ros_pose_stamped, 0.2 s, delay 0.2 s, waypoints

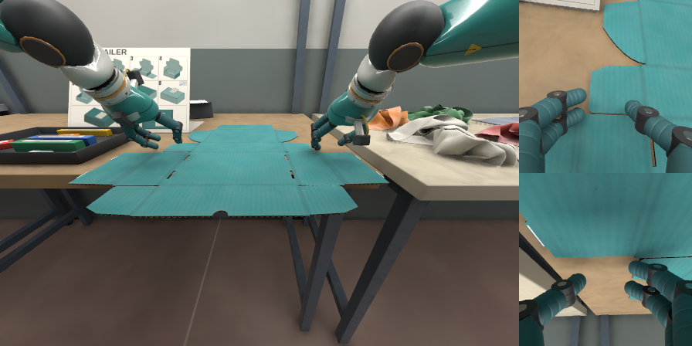R 611 -180 828, 64 0 -77, -1 100 -1, 42, tips 0 -29 145, 12 32 147, -12 28 147. L 605 231 835, 65 -7 -75, -1 -100 8, 40, tips 0 29 146, 12 -28 146, -12 -29 147. Base. Head 0 28. Camera 190 0 963, 88 0 -47, 0 -100 0
right_pose: {position: {x: 0.6113, y: -0.1796, z: 0.8279}, orientation: {x: -0.008, y: 0.939, z: -0.003, w: 0.342}}
right_gripper: {position: 0.0417}
right_thumb: {thumb_x: 0.0000, thumb_y: -0.0291, thumb_z: 0.1452}
right_index: {index_x: 0.0115, index_y: 0.0319, index_z: 0.1473}
right_middle: {middle_x: -0.0115, middle_y: 0.0276, middle_z: 0.1467}
left_pose: {position: {x: 0.6046, y: 0.2311, z: 0.8347}, orientation: {x: 0.937, y: 0.008, z: 0.348, w: 0.041}}
left_gripper: {position: 0.0405}
left_thumb: {thumb_x: 0.0000, thumb_y: 0.0290, thumb_z: 0.1458}
left_index: {index_x: 0.0115, index_y: -0.0276, index_z: 0.1463}
left_middle: {middle_x: -0.0115, middle_y: -0.0295, middle_z: 0.1469}
base: {forward: 0.0000, left: 0.0000, turn_left: 0.000}
head: {pan: 0.000, tilt: 0.490}

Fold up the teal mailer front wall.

right_pose: {position: {x: 0.6498, y: -0.1706, z: 0.8453}, orientation: {x: 0.058, y: 0.949, z: 0.100, w: 0.292}}
right_gripper: {position: 0.0406}
right_thumb: {thumb_x: 0.0000, thumb_y: -0.0294, thumb_z: 0.1452}
right_index: {index_x: 0.0115, index_y: 0.0293, index_z: 0.1465}
right_middle: {middle_x: -0.0115, middle_y: 0.0281, middle_z: 0.1465}
left_pose: {position: {x: 0.5462, y: 0.1937, z: 0.8559}, orientation: {x: 0.950, y: -0.007, z: 0.312, w: 0.019}}
left_gripper: {position: 0.0404}
left_thumb: {thumb_x: 0.0000, thumb_y: 0.0296, thumb_z: 0.1453}
left_index: {index_x: 0.0115, index_y: -0.0281, index_z: 0.1462}
left_middle: {middle_x: -0.0115, middle_y: -0.0277, middle_z: 0.1473}
base: {forward: 0.0001, left: 0.0001, turn_left: 0.000}
